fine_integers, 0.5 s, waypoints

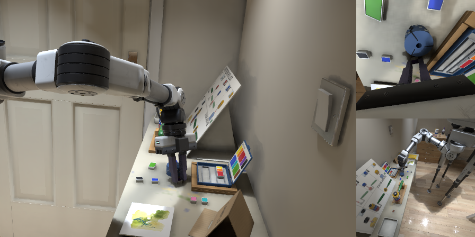R 668 -280 20, -5 -33 -94, 99 -15 0, 18. Base. Camera 95 -898 464, 63 71 -31, 76 -64 9
66831,-28026,1966,21969,18837,-3728,1793,0,0,0

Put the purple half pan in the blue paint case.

69313,-29804,5548,23643,16633,-3748,0,-18,-11,1
